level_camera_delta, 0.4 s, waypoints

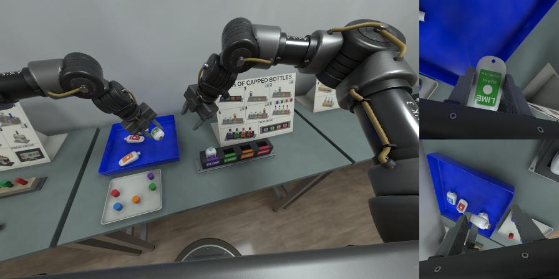R -73 334 405, -48 87 14, 61 44 -66, 65. L -228 409 418, 26 93 28, 67 -38 64, 43. Base. Camera 548, 0 74 67, 100 0 0

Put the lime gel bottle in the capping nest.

R460493526475531522500 L522484517489439477490 B500500500
